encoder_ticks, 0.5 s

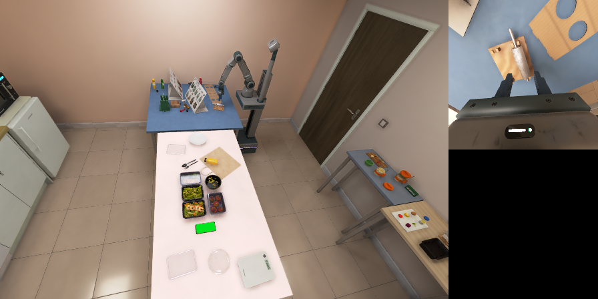R joints -1 29 -6 133 18 20 11, 416 -9 115, -2 6 -100, -52 -85 -4, 45. Torso joints 593. Base. Camera 1020 2085 1430, -25 -65 -72, -97 22 13
2031,2374,1983,3563,2248,2278,2175,45,593,0,0,2048

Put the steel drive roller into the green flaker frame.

2007,2440,1981,3538,2180,2222,2122,45,593,0,0,2048
